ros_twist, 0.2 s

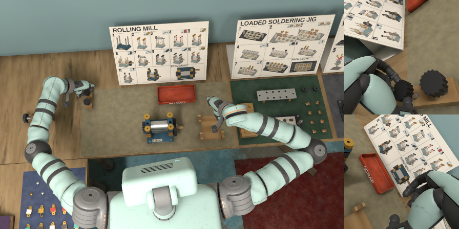R 412 -218 210, -1 0 -100, 93 36 -1, 23, tips 13 15 90, 13 64 92, 5 37 62. L 603 321 48, 0 0 -100, -49 87 0, 15, tips 14 -20 91, 14 -57 91, 5 -37 57. Base. Camera 19 -16 1364, 32 -3 -95, -8 -100 1

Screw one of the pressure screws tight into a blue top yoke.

right_twist: {linear: {x: 0.000, y: 0.000, z: 0.000}, angular: {x: 0.00, y: 0.00, z: 0.00}}
right_gripper: {position: 0.023}
right_thumb: {thumb_x: 0.000, thumb_y: 0.000, thumb_z: 0.000}
right_index: {index_x: 0.000, index_y: 0.000, index_z: 0.000}
right_middle: {middle_x: 0.000, middle_y: 0.000, middle_z: 0.000}
left_twist: {linear: {x: 0.000, y: 0.001, z: 0.006}, angular: {x: 0.00, y: 0.00, z: 0.00}}
left_gripper: {position: 0.000}
left_thumb: {thumb_x: 0.000, thumb_y: 0.000, thumb_z: 0.000}
left_index: {index_x: 0.000, index_y: 0.000, index_z: 0.000}
left_middle: {middle_x: 0.000, middle_y: 0.000, middle_z: -0.008}
cmd_vel: {linear: {x: 0.000, y: 0.000}, angular: {z: 0.00}}
